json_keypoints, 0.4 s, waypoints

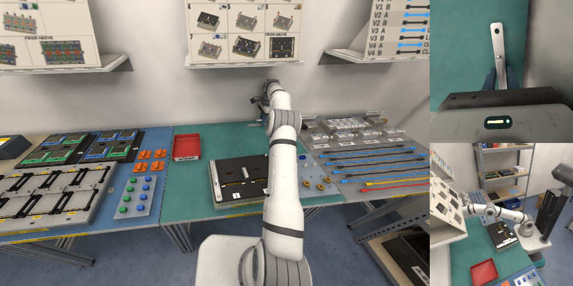R 783 -100 26, 0 0 -100, 98 19 0, 24. Base. Camera 7 155 549, 73 4 -68, 6 -100 0
{"arm": {"points": [783.0, -100.5, 146.0, 761.2, -104.4, 26.1, 804.0, -96.4, 26.0]}, "base": [0.0, 0.0, 0.000]}

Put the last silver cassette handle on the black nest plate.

{"arm": {"points": [782.8, -100.2, 142.5, 760.7, -104.1, 22.6, 804.4, -96.3, 22.5]}, "base": [0.8, 0.1, -0.001]}
